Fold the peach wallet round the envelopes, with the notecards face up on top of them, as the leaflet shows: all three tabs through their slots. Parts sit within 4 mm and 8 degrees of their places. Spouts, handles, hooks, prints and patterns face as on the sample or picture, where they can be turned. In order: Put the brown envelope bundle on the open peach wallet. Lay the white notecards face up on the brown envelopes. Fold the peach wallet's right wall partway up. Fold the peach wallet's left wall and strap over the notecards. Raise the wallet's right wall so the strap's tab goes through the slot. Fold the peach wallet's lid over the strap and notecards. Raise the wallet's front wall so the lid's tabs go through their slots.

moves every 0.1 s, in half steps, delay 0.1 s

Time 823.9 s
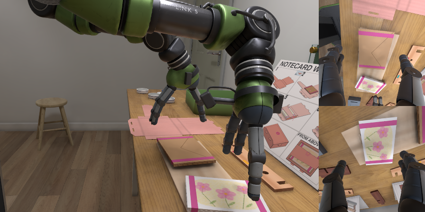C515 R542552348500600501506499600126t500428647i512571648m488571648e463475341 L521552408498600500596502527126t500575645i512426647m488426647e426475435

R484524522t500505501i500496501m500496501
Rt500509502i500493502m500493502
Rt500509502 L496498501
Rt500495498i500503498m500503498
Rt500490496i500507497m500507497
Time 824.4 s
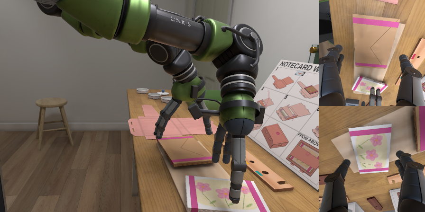C515 R539557353500600501506499600109t500437649i512564649m488564649e463475340 L523557403499600500596501527126t500575645i512426647m488426647e433474432

hold
R500498500 L500500500
R502498501 L502500501
hold
Ri500501500m500501500
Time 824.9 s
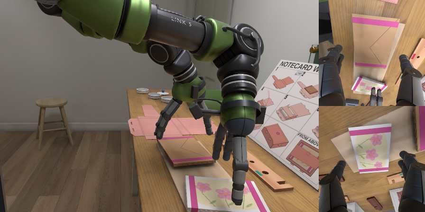C515 R540557353500600501506499600125t500428645i512570647m488570647e464475340 L524557403498600500596502527126t500575645i512426647m488426647e433474431

hold
hold
R497524501t500501500i500499500m500499500 L497532501t500499500i500501500m500501500
R497548503501500498500t500503500i500497500m500497500 L499560502499500497500t500497500i500503500m500503500
R497554503t500505502i500497501m500497501 L499566502t500496501i500503501m500503501
R497542501t500503500i500498500m500498500 L500546500t500497500i500503500m500503500
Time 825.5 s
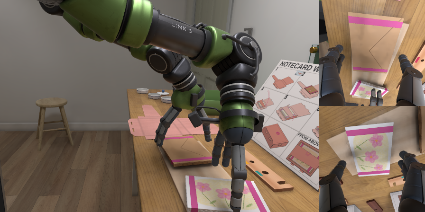C515 R540564353500600502506498600121t500431646i512569647m488569647e466475341 L524565403499600499596501527126t500572646i512429647m488429647e436473430

R497528501t500503500 L497524501t500497501i500502501m500502501
R497520501t500507501i500495501m500495501 Lt500492503i500506502m500506502
R497512501t500501500i500499500m500499500 Lt500498500i500501500m500501500
Rt500505501i500495501m500495501 Lt500495501i500504501m500504501
Rt500497499i500500499m500500499 Lt500491502i500507502m500507502
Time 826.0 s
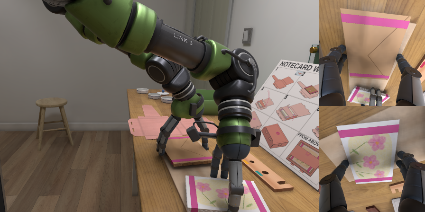C515 R540568353501600502506498600113t500436647i512566647m488566647e468475342 L524569403499600499596501527117t500567647i512433648m488433648e438472430

Rt500498499i500499499m500499499 Lt500492501i500506501m500506501
Rt500501500i500501500m500500499 Lt500491501i500507501m500507501
Rt500502499i500498499m500498499 L498500499t500490501i500508501m500508501
Rt500504500i500491500m500496500 Lt500489501i500509501m500509501
Rt500503500m500495500 Li500510501m500510501
Rt500504500i500496500m500495500
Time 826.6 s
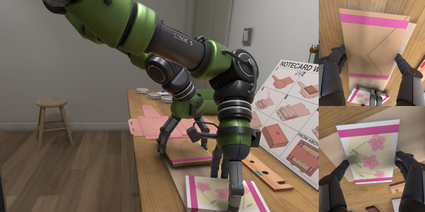C515 R540568353500600502506498600107t500438646i512561647m488562646e468475342 L524569403499600499596501527110t500562647i512436648m488436648e438472429

Rt500499500i500501500m500495500 Lt500488502i500510502m500510502
Rt500502500i500498500m500498500
Rt500508501i500492501m500495501
Rt500516502i500488501m500491502
Rt500516501i500488501m500489501
Rt500516501i500486501m500488501
Rm500487501
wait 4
R496498501 L496498501
hold
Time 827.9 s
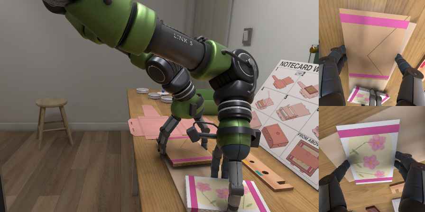C515 R540568353501600502506498600100t500441646i512558647m488558647e468475342 L524569403499600499596501527109t500562647i512436648m488436648e438472429

hold
hold
R498488499 L497488501
R498476499 L497476501
R498458499 L497458501
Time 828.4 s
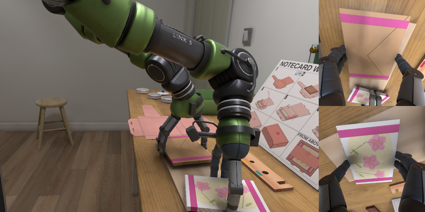C515 R539567353500600502506498600100t500441646i512558647m488558647e467475341 L524567403499600499596501527109t500562647i512436648m488436648e436473430

R497446503501504498500 L497448501497496501500
R496450511506518496500 L496456511491478501500
R493462519511534493500 L495472519482460502500
R496472524515546493500 L494486523478446503500
R496480524515550493500 L494490521476442502500
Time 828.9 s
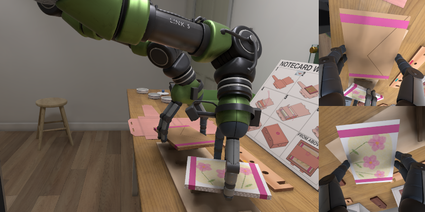C515 R539558355504600506520494598100t500441646i512558647m488558647e463475340 L524559405499600492591504542109t500562647i512436648m488436648e433474432

R496486522515550493500 L496490518475442499500
R496490518516550491500 L495488515475442497500
R496492516516550491500 L491488512475442497500
R496494516514550490500 L491488507476442496500
R498494518513550492500 L492488504474444495500
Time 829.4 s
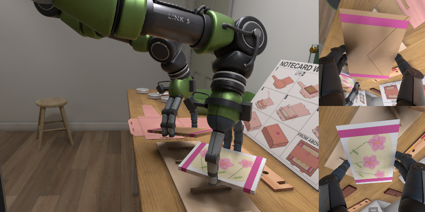C515 R539555360515598514555480581100t500441646i512558647m488558647e461475340 L523557408508596474562516577109t500562647i512436648m488436648e429474435

R497492520515550493500 L492490504474444495500
R498488523515550493500 L493490502475444493500
R495484526515550493500 L491490501475442493500
R492474535517548493500 L489488500476442491500
R489466541517544495500 L490488498476442491500
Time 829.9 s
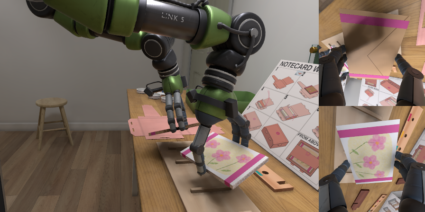C515 R539553365527595517581468550100t500441646i512558647m488558647e458474339 L522555408528589463524531592109t500562647i512436648m488436648e423475437

R491472531511530498500 L487488500476444491500
R495486515507514498500 L487488502474444490500
L485488505474444490500
L485488505474442489500
L483488507474442489500
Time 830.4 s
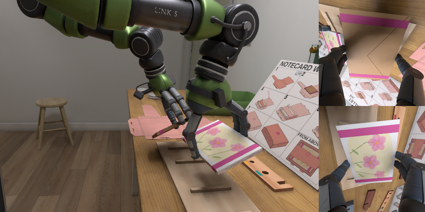C515 R538549370532593518587463533100t500441646i512558647m488558647e456474338 L520552409551578464486549586109t500563647i512436648m488436648e416475439

L480488510474444489500
L478488513474444489500
L477488517474444489500
L475488521474442490500
L475490523476442491500
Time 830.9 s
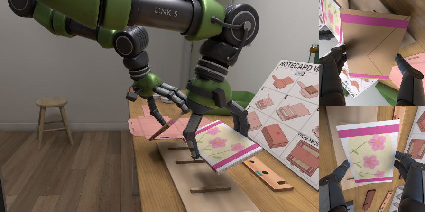C515 R538549370532593518587463533100t500441646i512558647m488558647e456474338 L516549412573565479455568557109t500563647i512436648m488436648e406475443

L471490526476442491500
L471490528476444491500
L469492533474444490500
L471494532476446491500
L479496522482462496500
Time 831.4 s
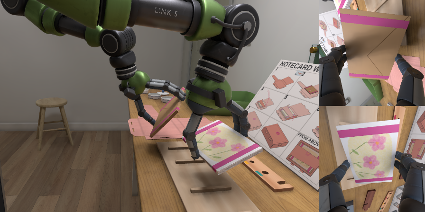C515 R538549370532593518587463533100t500441646i512558647m488558647e456474338 L509547420581558502442579518109t500563647i512436648m488436648e399473446

L490496509
L497498503498496499500
hold
L498500499
L496500501500496500500
L487498512492480497500
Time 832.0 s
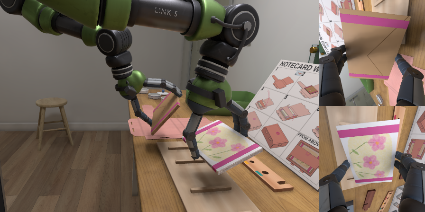C515 R538549370532593518587463533100t500441646i512558647m488558647e456474338 L508546421581558507442581511109t500563647i512436648m488436648e397473447

L475496527482460496500
L467496537477448494500
L465496538474442495500
L464498540474442495500
L465500538474442495500
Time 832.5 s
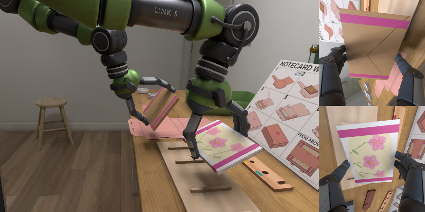C515 R538549370532593518587463533100t500441646i512558647m488558647e456474338 L503546428577558526446582479109t500563647i512436648m488436648e393472448

L462502540474442495500
L463502538474442495500
L461502537475442497500
L462502535475442497500
L465502532475442497500
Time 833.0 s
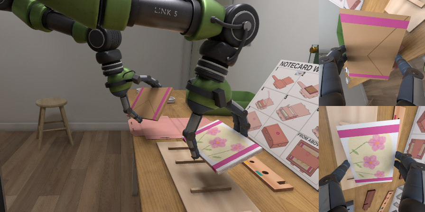C515 R538549370532593518587463533100t500441646i512558647m488558647e456474338 L494547438562563546467575442109t500563647i512436648m488436648e387470449

L464504529475444497500
L464504528474444497500
L466504528474442497500
L468504524475442497500
L468504523475442497500
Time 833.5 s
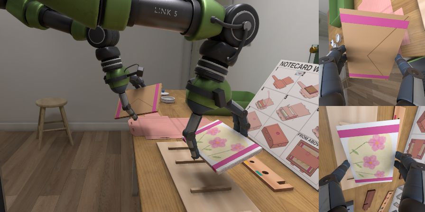C515 R538549370532593518587463533100t500441646i512558647m488558647e456474338 L486548444542572555497562422109t500563647i512436648m488436648e384469447

L471502521475442497500
L474502520474442495500
L477500517474444495500
L477500515474444495500
L482498515474444495500
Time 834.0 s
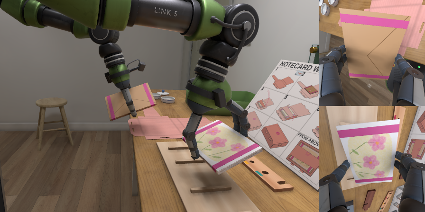C515 R538549370532593518587463533100t500441646i512558647m488558647e456474338 L480549449518583553536545418109t500563647i512436648m488436648e381468443

L484498514474442495500
L487496512474442495500
L491496514474444495500
L493494514475444493500
L496492518473444492500
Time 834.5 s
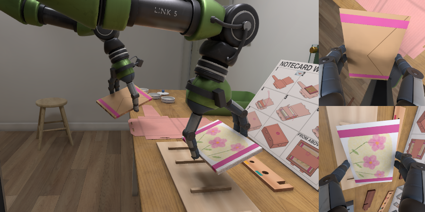C515 R538549370532593518587463533100t500441646i512558647m488558647e456474338 L476549452499593537575525439109t500563647i512436648m488436648e380468435

L500490519474444490500
Rm500488501 L501490520474444490500
L505488521476444491500
L508484526474444489500
L511482529475444487500
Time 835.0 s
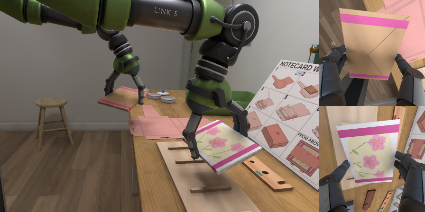C515 R538549370532593518587463533100t500441646i512558647m488558647e456474338 L476547456494598517595511470109t500563647i512436648m488436648e382468429

L510482531477446487500
L507488522486464493500
L502494511493482495500
L499498502
hold
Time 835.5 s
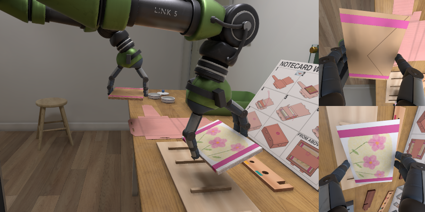C515 R538549370532593518587463533100t500441646i512558647m488558647e456474338 L478544461499600500600501504109t500562647i512436648m488436648e385469424

hold
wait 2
L499500497
R501500498
hold
hold
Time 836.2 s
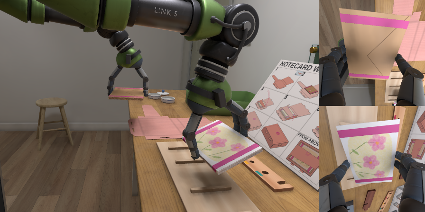C515 R538549370532593518587463533100t500441646i512558647m488558647e456474338 L478544461499600500600501504109t500562647i512436648m488436648e385469424

hold
B501500501
B509503508
B522509519
B535515531
B544518539
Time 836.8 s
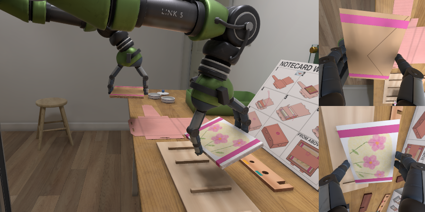C515 R543549382531593521585463538100t500441646i512558647m488558647e464474347 L478543469500600501600500509109t500562647i512436648m488436648e388469429

L507506514497500501500 B546519542
B542517537
B531513528
B516507515
L488492484
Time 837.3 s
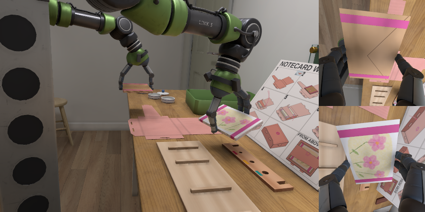C515 R557550416528593523580464548100t500441646i512558647m488558647e480474368 L481545495499600499598501521109t500562647i512436648m488436648e395468440

hold
hold
hold
hold
hold
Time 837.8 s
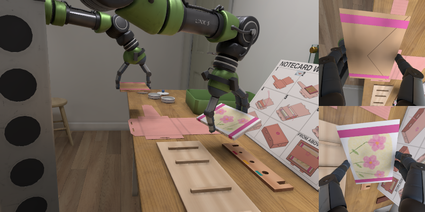C515 R555549412529593524580463547100t500441646i512558647m488558647e479474367 L480544491500600500598500520109t500562647i512436648m488436648e395469440

hold
hold
hold
R496498495
hold
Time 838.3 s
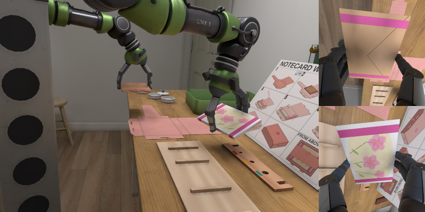C515 R555549413529593524580463548100t500441646i512558647m488558647e480474368 L480544492499600500598501520109t500562647i512436648m488436648e395469440

hold
L499500502500508500500
L498500499500522500500
L498498499500544500500
L499498497500562500500
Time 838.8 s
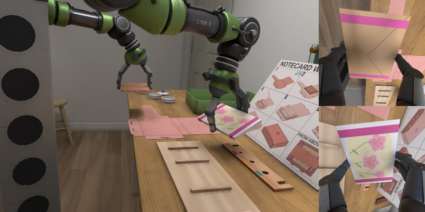C515 R555549414528593524580463548100t500441646i512558647m488558647e480474367 L480544493499600500599501512109t500562647i512436648m488436648e396469440

L501498498498580499500
L502500497498590499500
L504500498498598499500
L504498498498600499500
L503498495498602499500
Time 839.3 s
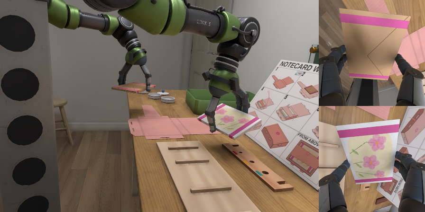C515 R555549414528593524580463548100t500441646i512558647m488558647e480474368 L481544492499600500581501442109t500562647i512436648m488436648e406472444

L504500493498602499500
L505500491498602499500
L505500491500600500500
L506500490504596498500
L505500487512592491500
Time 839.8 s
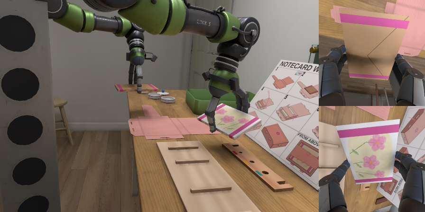C515 R555549414528593524580463548100t500441646i512558647m488558647e480474368 L482545490500600501515501401109t500562647i512436648m488436648e414475453

L505502487518590485500
L504502484523590481500
L504502484524594482500
L505502482525598484500
L507504483524604491500
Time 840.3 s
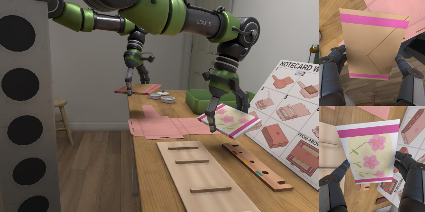C515 R555549413528593524580463548100t500441646i512558647m488558647e480474367 L484545488516598511452517414109t500562647i512436648m488436648e411474453

L512504484524610495500
L513506482521612503500t500487501i500510501m500510501
L513506482518614508500
L514506480514612515500
L515506481513608521500
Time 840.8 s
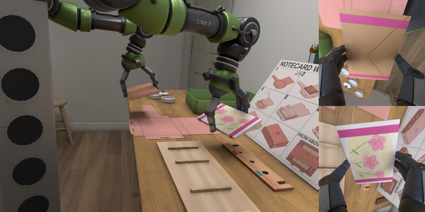C515 R555549414528593524580463548100t500441646i512558647m488558647e480474368 L487547483525597506403525494109t500562646i512436647m488436647e409474456

L519506479510604527500
L519508479507598532500
L520508477504592532500
L518510476502590529500
Rt500516502m500489501 L519512474502592520500
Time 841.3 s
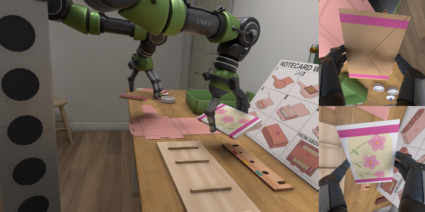C515 R555549414528593524580463548100t500441646i512558647m488558647e480474368 L491549479506600500420505560109t500562646i512436647m488436647e417475460

L518512473501596510500
L519514471501598503500
L517514470498600499500
L520516470499600497500
R498498499 L521516471499600497500
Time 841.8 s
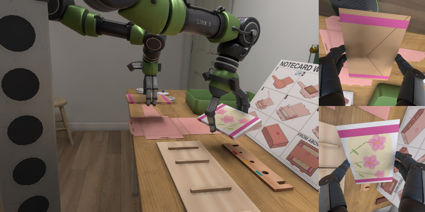C515 R555549413528593524580463548100t500441646i512558647m488558647e480474367 L496552473499600500485500599109t500562646i512436647m488436647e416475461

L522518469498600499500
L522518469498600499500
L522520466498600499500
L522522466499600497500
L523522467499596497500
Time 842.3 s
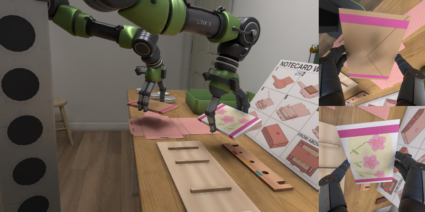C515 R555549413528593524580463548100t500441646i512558647m488558647e480474367 L502557465498600500567501574109t500562646i512436647m488436647e410474462

L522522469499588497500
L519518474497574498500
L515514478498558499500
L510508487499538497500
L504504493
